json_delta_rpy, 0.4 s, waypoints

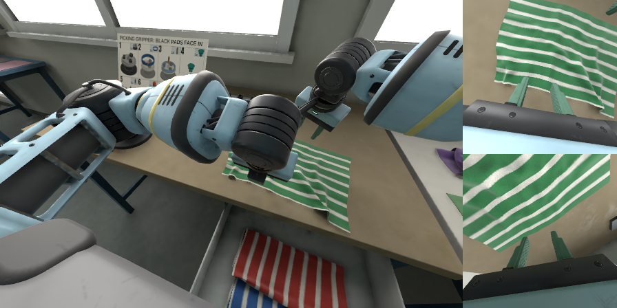R 670 -58 885, 39 0 -92, 43 88 18, 44. L 490 39 862, 47 0 -88, -7 -100 -3, 44. Base. Head 20 45. Camera 234 28 1163, 66 24 -71, 34 -94 0

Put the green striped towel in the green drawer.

{"right": {"position": {"x": 37.8, "y": 80.1, "z": -29.6}, "rotation": {"roll": -9.1, "pitch": 2.5, "yaw": 22.0}}, "left": {"position": {"x": -0.2, "y": -1.2, "z": -5.4}, "rotation": {"roll": 0.0, "pitch": 0.0, "yaw": 0.2}}}
